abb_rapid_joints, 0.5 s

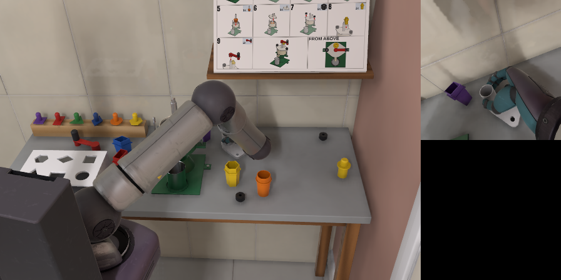R joints 38 66 14 78 -92 -42 108, 687 -121 35, 26 78 -57, 95 -31 0, 31, tips 15 23 124, 24 69 125, 6 69 125, -10 40 62, -21 40 56. Torso joints 639. Base. Camera -479 -457 952, 75 26 -61, 29 -96 -5
MoveAbsJ [37.7,65.9,13.6,78.2,-91.6,-41.6,108.1], vmax, fine, tool0;
g_MoveTo 30.9;
Set_thumb [15.4,23.1,124.1];
Set_index [23.7,69.1,125.3];
Set_middle [6.3,68.9,124.9];
Set_ring [-9.9,39.9,61.6];
Set_little [-21.1,40.1,55.7];
Set_torso [639.1];
Set_base [0.0,0.0,0.0];

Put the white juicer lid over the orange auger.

MoveAbsJ [42.2,52.5,17.7,93.8,-74.1,-33.0,98.9], vmax, fine, tool0;
g_MoveTo 15.5;
Set_thumb [17.6,45.0,118.5];
Set_index [22.3,56.1,122.3];
Set_middle [5.4,60.4,121.7];
Set_ring [-9.8,40.5,57.5];
Set_little [-21.2,41.0,51.8];
